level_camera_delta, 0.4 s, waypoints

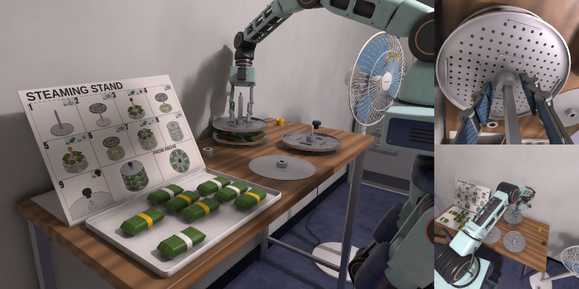R 88 287 1210, -6 94 -34, 99 0 -17, 46. Base. Camera 379, 0 31 95, 100 -1 0

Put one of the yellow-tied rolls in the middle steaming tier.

R500460499500500500500
